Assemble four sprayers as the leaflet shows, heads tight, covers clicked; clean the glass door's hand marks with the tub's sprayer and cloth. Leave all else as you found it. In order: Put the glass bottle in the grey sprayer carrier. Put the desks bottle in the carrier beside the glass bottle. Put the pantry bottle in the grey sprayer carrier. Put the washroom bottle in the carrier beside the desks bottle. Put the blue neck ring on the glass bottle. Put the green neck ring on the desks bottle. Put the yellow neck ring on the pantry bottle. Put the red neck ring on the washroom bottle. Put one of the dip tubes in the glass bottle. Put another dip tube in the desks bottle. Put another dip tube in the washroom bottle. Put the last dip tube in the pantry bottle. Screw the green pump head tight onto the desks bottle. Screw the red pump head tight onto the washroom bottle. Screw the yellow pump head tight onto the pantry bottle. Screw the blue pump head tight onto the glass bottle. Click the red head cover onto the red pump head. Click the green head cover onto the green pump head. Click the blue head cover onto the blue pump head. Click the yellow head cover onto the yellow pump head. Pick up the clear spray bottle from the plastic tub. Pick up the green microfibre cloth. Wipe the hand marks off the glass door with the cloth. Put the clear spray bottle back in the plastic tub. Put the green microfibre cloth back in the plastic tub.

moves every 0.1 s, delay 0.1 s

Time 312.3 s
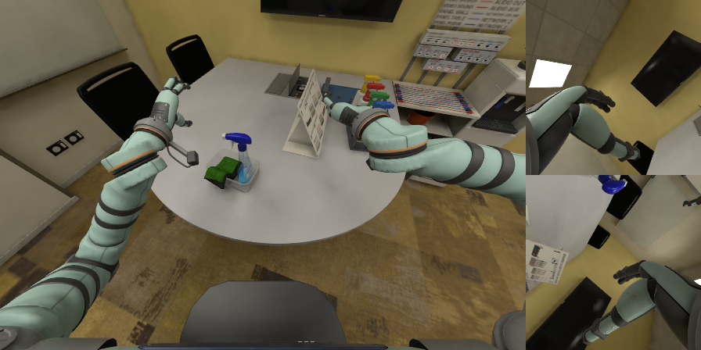C552 R553558355546510588411500546081t513489603i518589604m503590605e622556279 L453558353508550586495587450070t513502604i518419605m503419605e406608271 E500547

B515532496
B513527497
B510521498
B507516498
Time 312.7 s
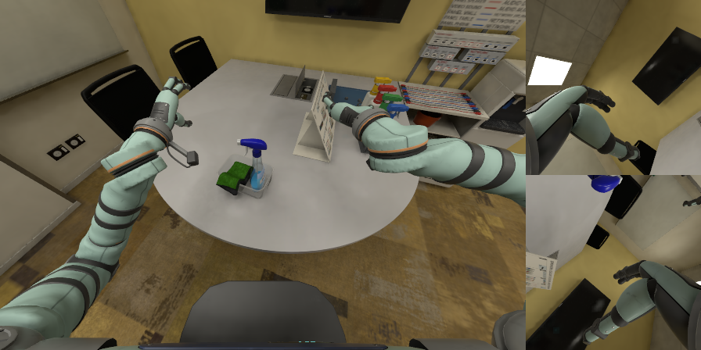C552 R553558355546510588411500546081t513489603i518589604m503590605e620556280 L453558353508550586495587450070t513502604i518419605m503419605e405608272 E500547

B504510499
B502504500
hold
hold
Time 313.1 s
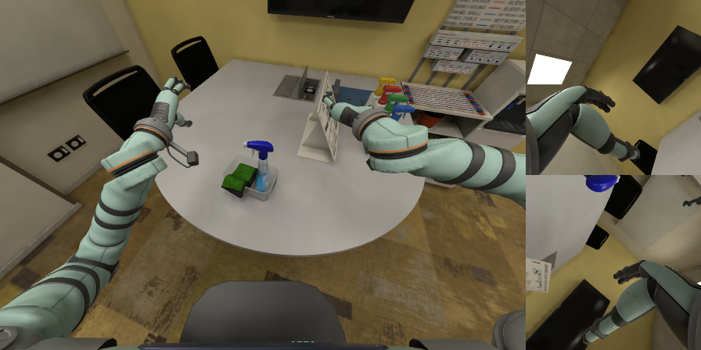C552 R553558355546510588411500546081t513489603i518589604m503590605e622556279 L453558353508550586495587450070t513502604i518419605m503419605e406608271 E500547

hold
hold
hold
hold
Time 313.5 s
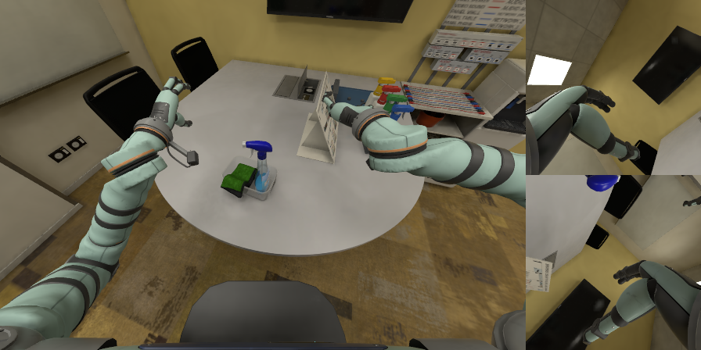C552 R553558356546510588411500546081t513489603i518589604m503590605e620556280 L453558353508550586495587450070t513502604i518419605m503419605e405608272 E500547

hold
hold
R494504497500499500500
R485511495500497500500
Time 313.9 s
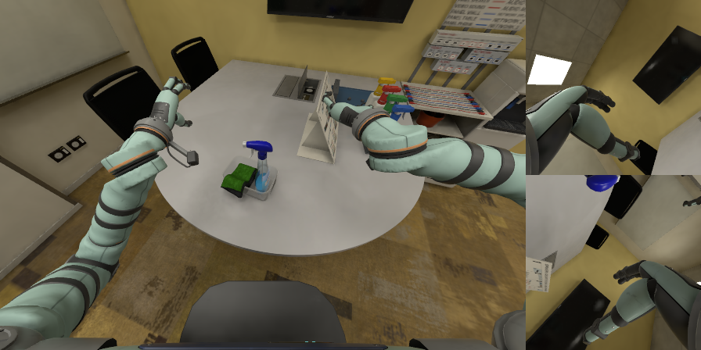C552 R553558356546510588411500546081t513489603i518589604m503590605e621556280 L453558353508550586495587450070t513502604i518419605m503419605e405608272 E500547

R474520492500494500500
R464529490500492500500
R457535488500491500500
R454538487500490500500e476534513
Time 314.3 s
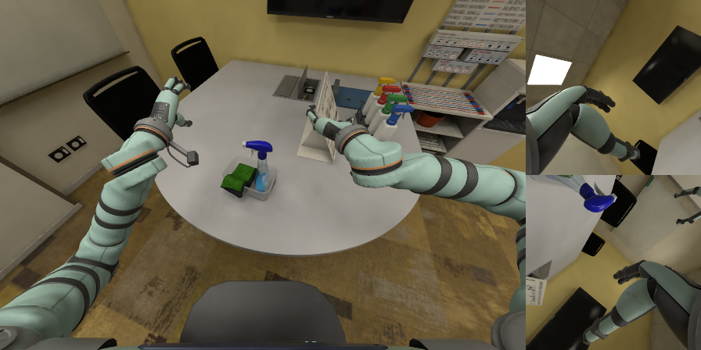C552 R541567353539511592408500539081t513489603i518589604m503590605e616565284 L453558353508550586495587450070t513502604i518419605m503419605e405608272 E500547

R452539486500489500500e475532511
R452539485500488500500e473531508
R453539486500489500500e473529507
R453539487500489500500
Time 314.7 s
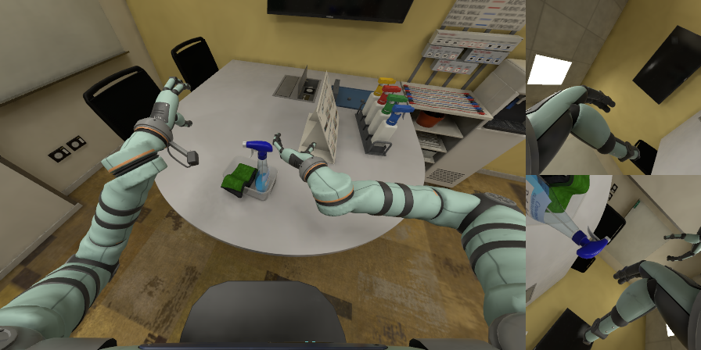C552 R520585347524510597403500524081t513489603i518589604m503590605e604581289 L453558353508550586495587450070t513502604i518419605m503419605e406608272 E500547

R456536488500489500500
R462531489500491500500
R472524491500493500500
R483515494499495500500
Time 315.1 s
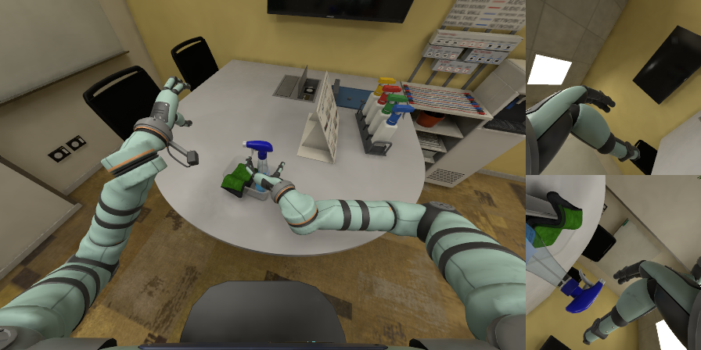C552 R500602342509510599400500510081t513489603i518589604m503590605e592592290 L453558353508550586495587450070t513502604i518419605m503419605e406608272 E500547

R493506497
R499501499500499500500
hold
R500498499
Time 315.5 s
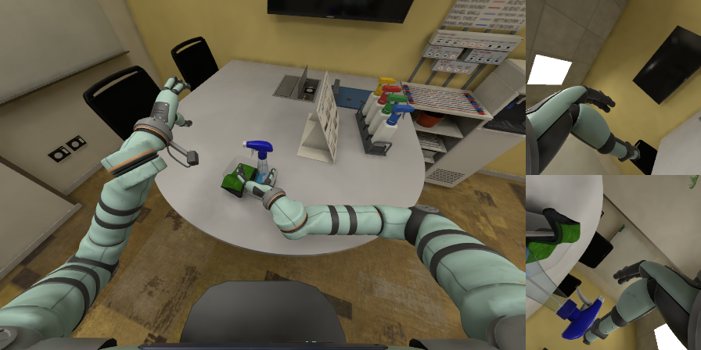C552 R495606341505510599400500505081t513489603i518589604m503590605e589595290 L453558353508550586495587450070t513502604i518419605m503419605e406608272 E500547

R500498500e500495504
R501500506e500494505
R502502514
R502505522
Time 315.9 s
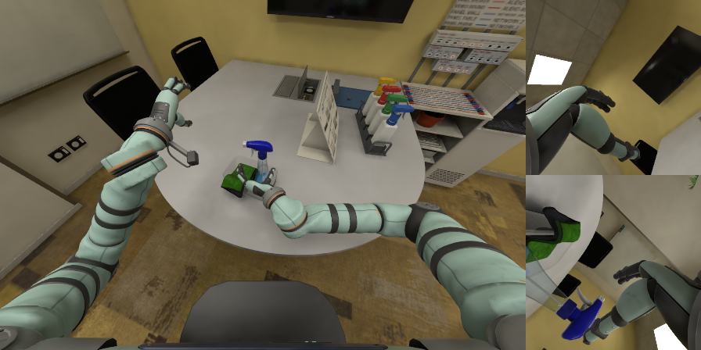C552 R495606342505510599400500505081t513489603i518589604m503590605e589593291 L453558353508550586495587450070t513502604i518419605m503419605e406608272 E500547

R502506528
R502506529
R502505529
R502503528e493491509
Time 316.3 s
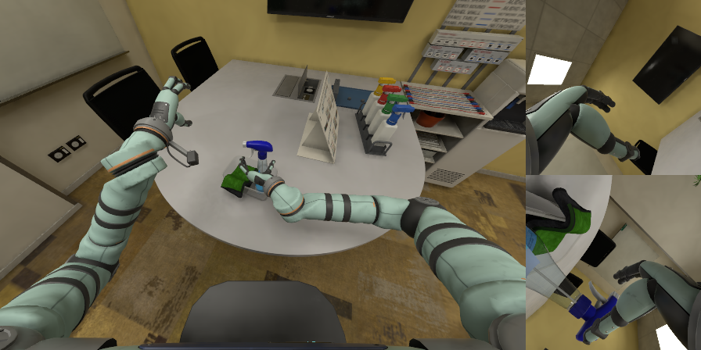C552 R496610354505510599400500505081t513489603i518589604m503590605e587591294 L453558353508550586495587450070t513502604i518419605m503419605e406608272 E500547

R502502527e492490509
R501501523
R501500518
R501499512
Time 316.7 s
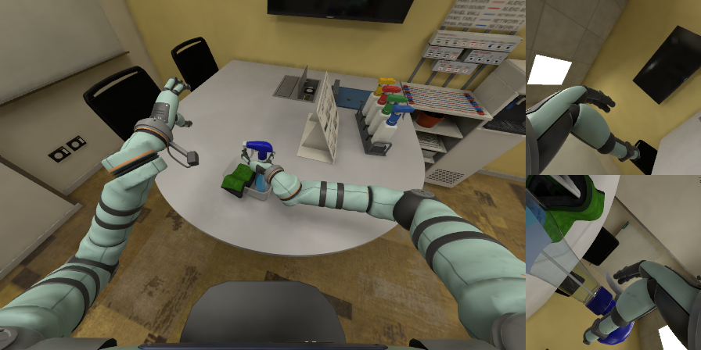C552 R496612367505510599400500505081t513489603i518589604m503590605e584588297 L453559353508550586495587450070t513502604i518419605m503419605e406608271 E500547

R501499507
hold
hold
Rt500503501i500494501m500497500
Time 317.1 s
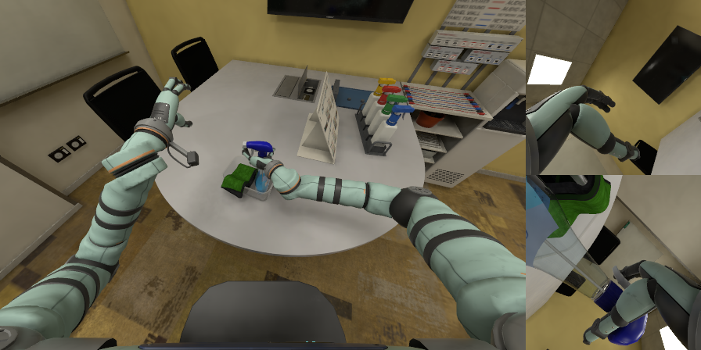C552 R496612371505510599400500505081t513489603i518589604m503590605e583587298 L453559353508550586495587450070t513502604i518419605m503419605e406608271 E500547

Rt500508501i500488501m500492500
Rt500511501i500485501m500488500
Rt499512501i500488500m500488500
Rt499512500i500488500m500488500
Rt500511500i500488500m500488500
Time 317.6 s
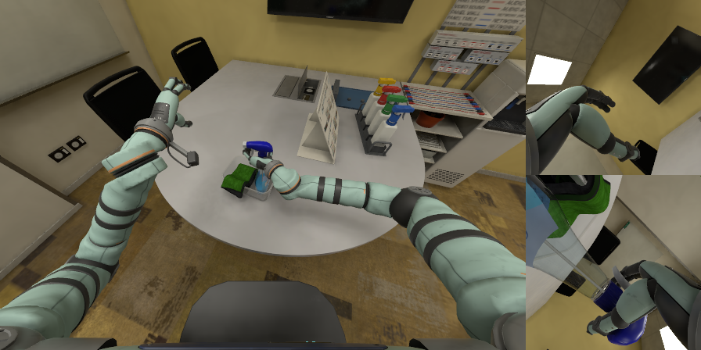C552 R496612371505510599400500505064t513500605i517574605m503579605e583587298 L453559353508550586495587450070t513502604i518419605m503419605e406608271 E500547

Rt500511500i500488500m500488500
Rt500511500i500498500m500488500
Rt500498500i500504500m500488500
Rm500487500
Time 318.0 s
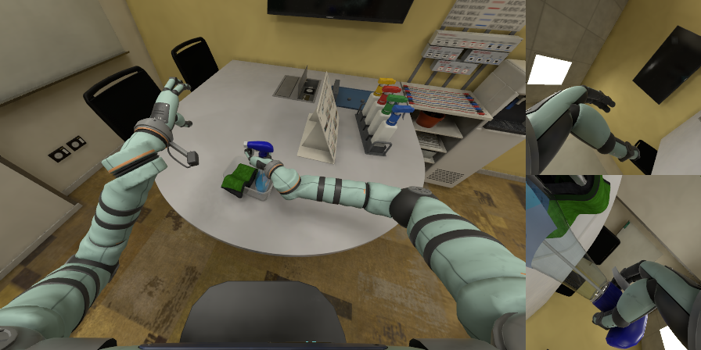C552 R496612371505510599400500505042t513510605i517564606m503565606e583587298 L453558353508550586495587450070t513502604i518419605m503419605e406608271 E500547

Rt500500499i500496500m500500499
Rt501507499i500493499m500503499
Rt501512499i500490499m500503499
Rt500507500i500495500m500501500
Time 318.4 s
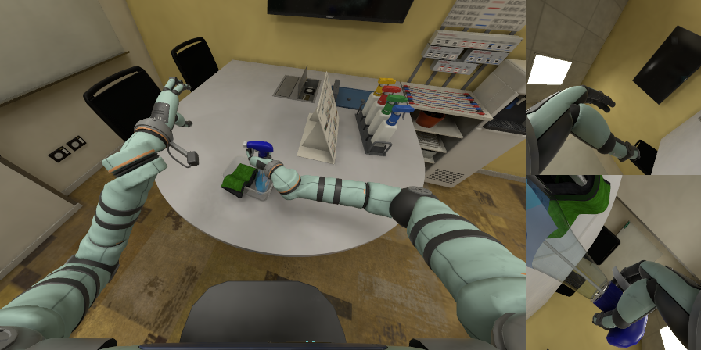C552 R496612371505510599400500505039t513510604i517565605m503558605e583587298 L453559353508550586495587450070t513502604i518419605m503419605e406608271 E500547

Rt500503500i500497500m500501500
Ri500496500
hold
hold
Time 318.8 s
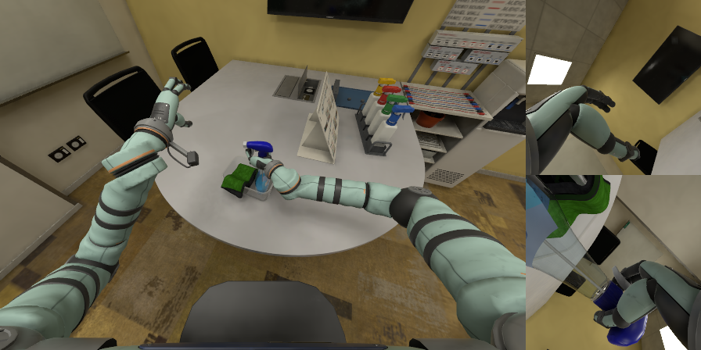C552 R496612371505510599400500505038t512512604i517565605m503560605e583587298 L453559353508550586495587450070t513502604i518419605m503419605e406608271 E500547

Rt501504500
Rt501505500m500499500
hold
hold
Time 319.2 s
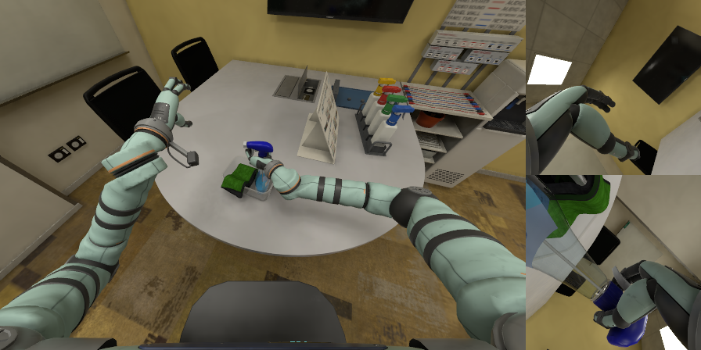C552 R496612371505510599400500505038t513512604i517565605m503560605e583587298 L453559353508550586495587450070t513502604i518419605m503419605e406608271 E500547

R501495499t500505500
R501491499
R500483499t500507499i500493499m500498500
R500474499t499507499i500493499
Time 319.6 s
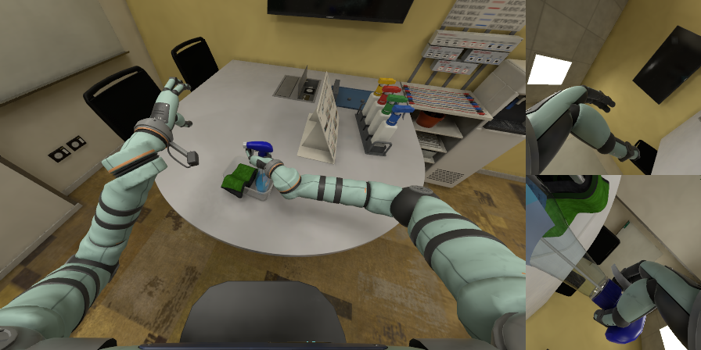C552 R497611371505510599400500505035t513514604i517563605m503559605e583587298 L453559353508550586495587450070t513502604i518419605m503419605e406608271 E500547

R501464499t499508499i500493499m500498500
R502457498e507471512
R509457496500502500500
R518461494500505500500
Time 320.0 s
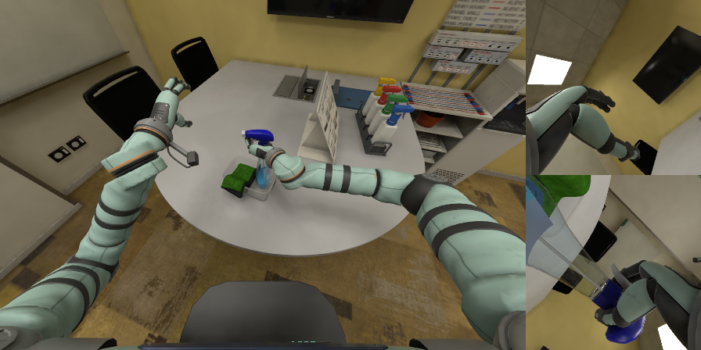C552 R497596370505510599400500505032t513515604i518562605m503557605e586577302 L453558353508550586495587450070t513502604i518419605m503419605e406608271 E500547

R531472491500508500500
R544484487500510500500
R552492485500511500500e533495481
R556495484500513500500e534496477
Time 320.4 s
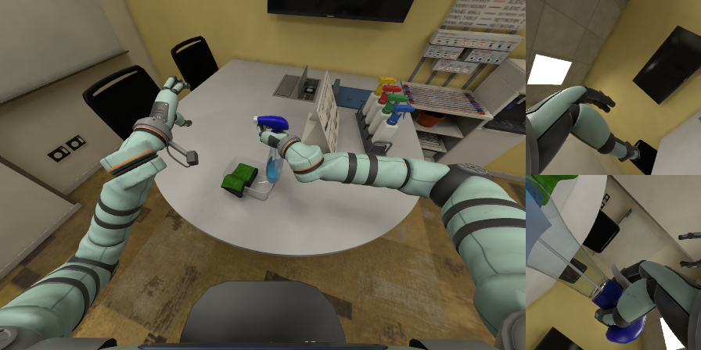C552 R510584367515511598401500515032t513515604i518562605m503557605e597571299 L453558353508550586495587450070t513502604i518419605m503419605e406608271 E500547

R557497484500514500500e533498474
R556498484500514500500e531497473
R552498485501513499500e528495473
R546498487501511499500e523494475
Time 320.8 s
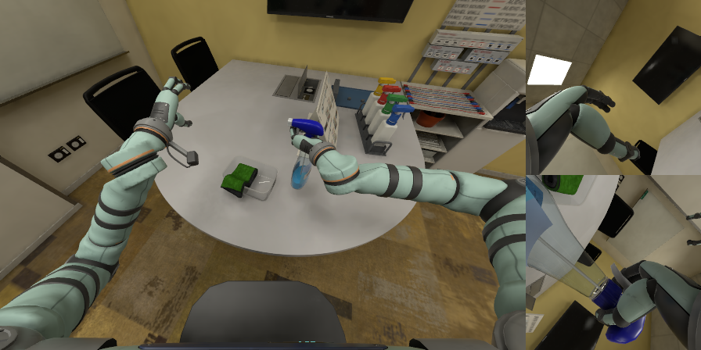C552 R535583360534511593406500534032t513515604i518562605m503557605e611569288 L453558353508550586495587450070t513502604i518419605m503419605e405608271 E500547

R535498490500509500500e516495481
R522499493500506500500e509497489
R510499496500503500500
hold
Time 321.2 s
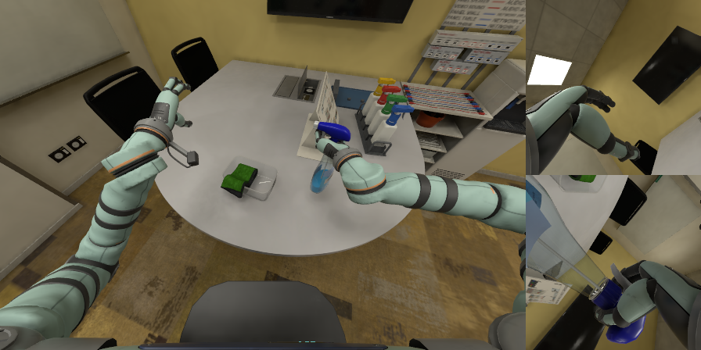C552 R551583356545510589411500545032t512515604i518562605m503557605e619566279 L453558353508550586495587450070t513502604i518419605m503419605e405608272 E500547

hold
hold
R500498499t501506499 L499503505497501501500t500497500i500504500m500503500
L499510513494502502500t500496500i500503500m500502500
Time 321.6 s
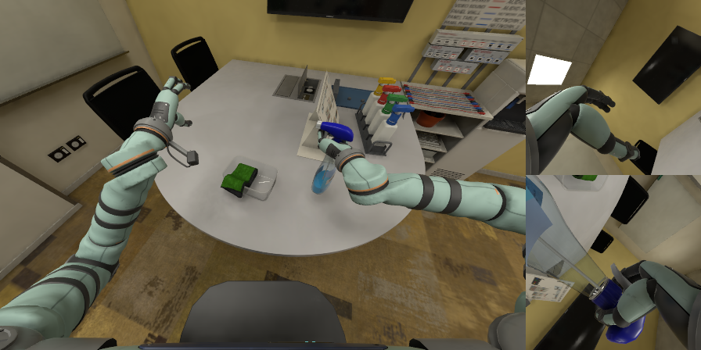C552 R552583355546510588411500546032t512515604i518562605m503557605e620566279 L453558353508550586495587450070t513502604i518419605m503419605e405608271 E500547

L500519523490504502500t500484501i500511501m500506500
L501528531486505503500t500497500i500503500m500503500
L503535535482506505500t500487500i500509500m500505500
L507541534480507505500t500505499i500497499m500501500
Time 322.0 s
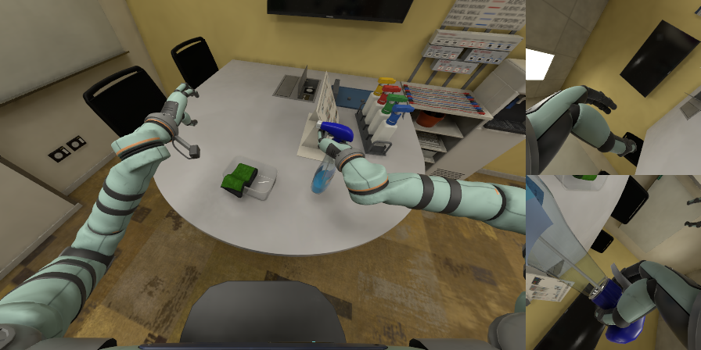C552 R552583355546510588411500546031t513516604i518562605m503557605e620566279 L453568363510563577489578438054t513493605i518427606m503424605e403604275 E500547

L511545527480507505500i500497500
L516548519480507505500m500499500
L521550511481507505500m500499500
L524550504482507505500t500501500
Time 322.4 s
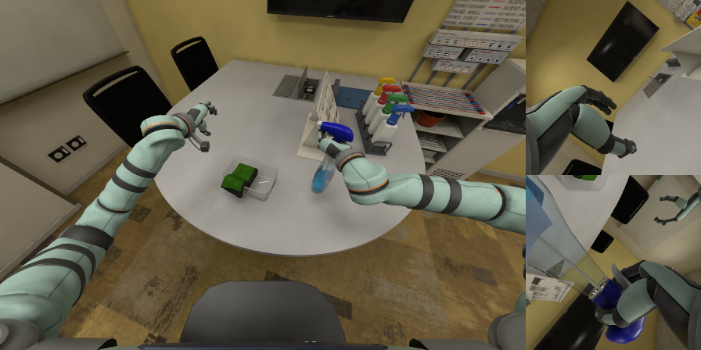C552 R552583355546511588411500546031t513516604i518562605m503557605e620566278 L458589375511584553476554419058t513496604i518425605m503425605e404598283 E500547

L527550498483506504500
L528550494485505504500
L528549492486505504500
L526547490487505503500
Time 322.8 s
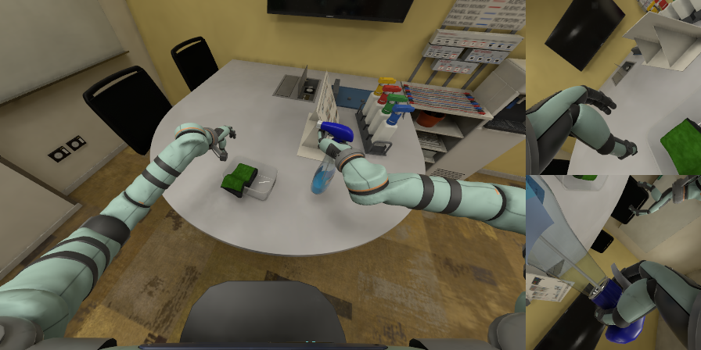C552 R552583355546511588411500546031t513516604i518562605m503557605e620566278 L470613375508595529466530411060t513497604i518424605m503425605e412599287 E500547

L520542491491504502500
L513535493494502501500
L506525495496501501500
L502514497
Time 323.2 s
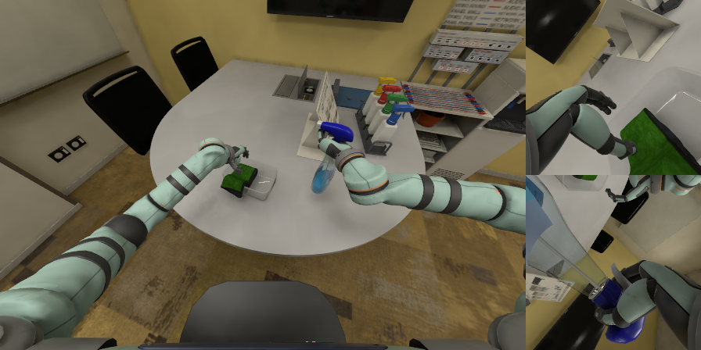C552 R552583355546511588411500546031t513516604i518562605m503557605e620566278 L479633371506599514460515410060t513497604i518424605m503425605e419602288 E500547

L500505499
hold
hold
hold
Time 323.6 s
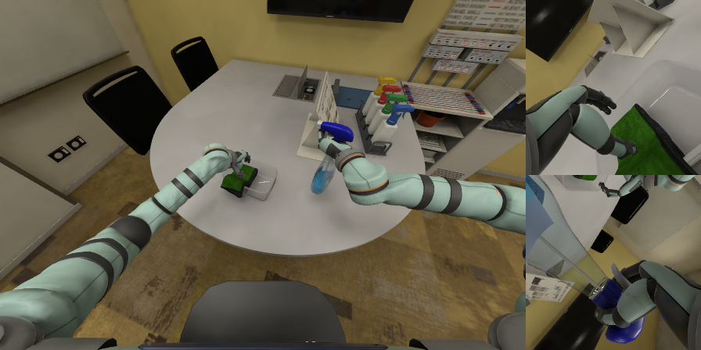C552 R552583355546510588411500546031t513516604i518562605m503557605e620566278 L479637371506599512459514410060t513497604i518424605m503425605e421603287 E500547

hold
hold
L499498499
hold
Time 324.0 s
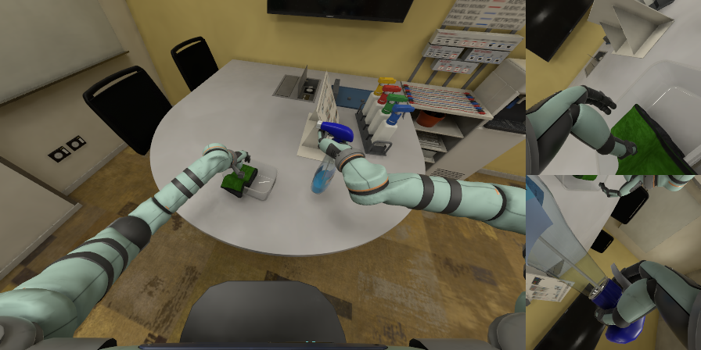C552 R552583355546510588411500546031t513516604i518562605m503557605e620566278 L480637371506599512459514410060t513497604i518424605m503425605e421603287 E500547

hold
L498505500
L497512500
L497519500
